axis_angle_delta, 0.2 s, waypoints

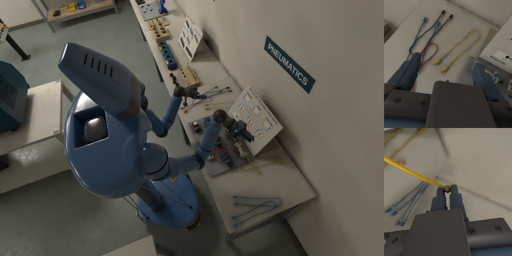R 604 -161 1108, 59 -57 -57, 62 -14 77, 11. L 504 371 1017, 72 26 -64, 34 -94 0, 94. Base. Camera 175 -661 2134, 12 56 -82, 93 -34 -10

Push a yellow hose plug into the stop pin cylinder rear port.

right position: -0.2 2.2 -2.0; rotation: 0.96 -0.27 -0.02 13.1; gripper: 0.0
left position: 0.0 0.0 0.0
base: 0.0 0.0 0.0
